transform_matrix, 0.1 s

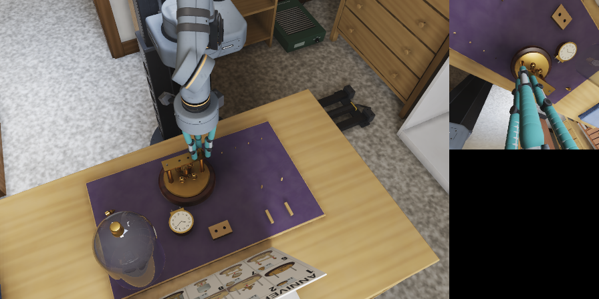R 493 -127 144, 0 0 -100, 98 -20 0, 26. Base. Camera 1005 -293 975, -49 23 -84, 41 91 0
matrix: 0.205 0.979 0.001 0.493 0.979 -0.205 -0.004 -0.127 -0.004 0.002 -1.000 0.144; gripper: 0.026
base: 0.000 0.000 0.000

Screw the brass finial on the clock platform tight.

matrix: 0.204 0.979 0.001 0.493 0.979 -0.204 -0.004 -0.127 -0.004 0.002 -1.000 0.144; gripper: 0.000
